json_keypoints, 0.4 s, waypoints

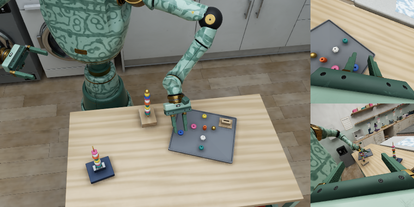R 344 -83 317, 2 100 -7, 99 -3 -14, 110. L 356 511 78, 63 31 -71, 46 -89 1, 34. Base. Camera 1075 565 1204, -59 -14 -80, -23 97 0
{"right": {"points": [341.6, -202.2, 325.8, 280.0, -80.4, 326.2, 408.7, -84.7, 308.2]}, "left": {"points": [280.4, 472.8, 163.3, 367.9, 486.4, 77.9, 343.2, 534.7, 77.4]}, "base": [0.0, 0.0, 0.000]}

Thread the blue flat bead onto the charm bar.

{"left": {"points": [252.8, 473.9, 141.9, 340.3, 488.7, 56.6, 314.9, 536.7, 56.2]}, "base": [0.3, -0.1, 0.000]}
